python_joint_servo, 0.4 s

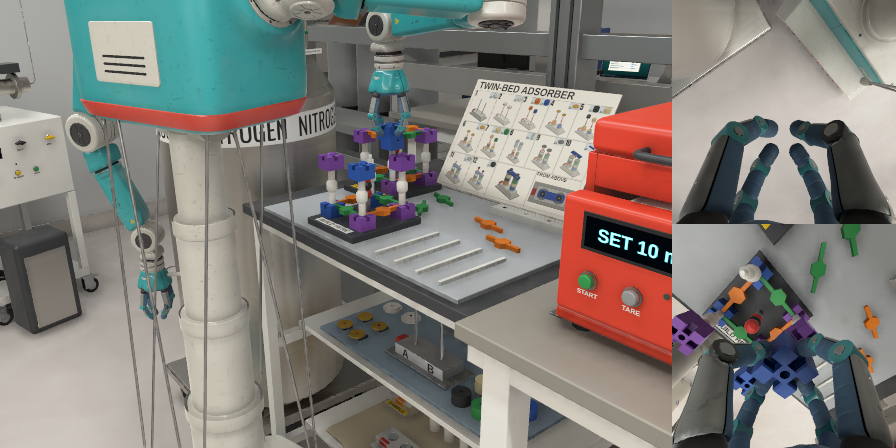R joints 67 58 -76 124 -103 81 2, 353 -205 1082, 1 0 -100, -20 -98 0, 34, tips 0 -24 122, 25 0 122, 0 24 122, -23 0 122. L joints -2 29 -71 50 -160 24 -36, 82 341 592, 0 0 -100, 0 -100 0, 20, tips 0 17 123, 17 0 123, 0 -17 123, -17 0 123. Torso joints 650. Base. Camera -755 -1005 1361, 71 62 -34, 64 -76 -4
right.servo_j([1.167, 1.011, -1.324, 2.172, -1.794, 1.421, 0.032])
right.gripper.move(0.034)
right.move_thumb(0.000, -0.024, 0.122)
right.move_index(0.025, 0.000, 0.122)
right.move_middle(0.000, 0.024, 0.122)
right.move_ring(-0.023, 0.000, 0.122)
left.servo_j([-0.027, 0.502, -1.232, 0.877, -2.794, 0.415, -0.626])
left.gripper.move(0.020)
left.move_thumb(0.000, 0.017, 0.123)
left.move_index(0.017, 0.000, 0.123)
left.move_middle(0.000, -0.017, 0.123)
left.move_ring(-0.017, 0.000, 0.123)
torso.move(0.650)
base.move(0.000, 0.000, 0.000)

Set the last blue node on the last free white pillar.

right.servo_j([1.221, 0.754, -1.334, 1.954, -1.813, 1.452, 0.111])
right.gripper.move(0.020)
right.move_thumb(0.000, -0.011, 0.117)
right.move_index(0.007, 0.000, 0.115)
right.move_middle(0.000, 0.005, 0.114)
right.move_ring(-0.005, 0.000, 0.113)
left.servo_j([-0.027, 0.502, -1.231, 0.878, -2.796, 0.416, -0.626])
left.move_middle(0.000, -0.016, 0.123)
